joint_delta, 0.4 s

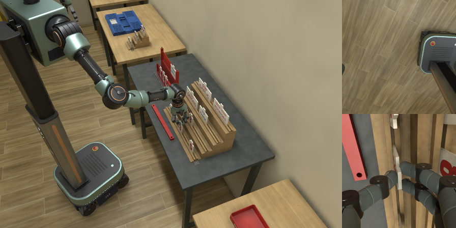R joints -3 51 73 52 -69 11, 404 -592 911, 11 -5 -99, 90 -41 12, 0, tips 0 -9 145, 12 8 146, -12 8 147. L joints 8 73 108 -103 103 -72, 417 477 1180, 0 0 -100, 0 -100 0, 126, tips 0 75 145, 12 -74 147, -12 -74 147. Torso joints 891. Base. Camera -338 -1253 1983, 50 50 -71, 70 -71 0

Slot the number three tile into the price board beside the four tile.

R496525536517477526500t500509496i500494497m500493497 L501499500500501500500 B500500500
